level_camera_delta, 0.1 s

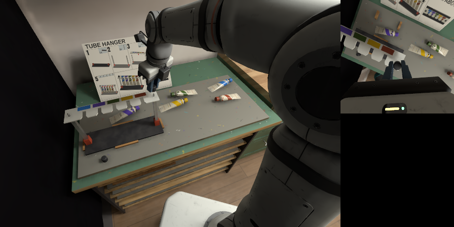R -64 372 455, -20 97 17, 65 0 76, 21. Base. Head 14 49. Camera 624, 0 75 66, 100 0 0

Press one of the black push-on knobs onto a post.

R500515500500500500481 B500500500
